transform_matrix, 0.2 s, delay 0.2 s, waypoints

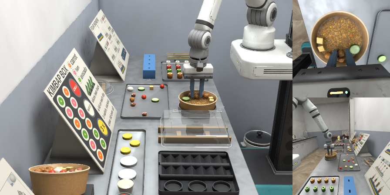R 385 394 63, 0 0 -100, 100 5 0, 23. Base. Camera 558 1808 664, 2 -92 -40, -100 -2 0
matrix: -0.048 0.999 0.003 0.385 0.999 0.048 0.003 0.394 0.003 0.003 -1.000 0.063; gripper: 0.023
base: 0.000 0.000 0.000

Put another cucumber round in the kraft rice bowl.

matrix: 0.309 0.951 0.008 0.435 0.951 -0.309 0.000 0.371 0.002 0.008 -1.000 0.090; gripper: 0.041
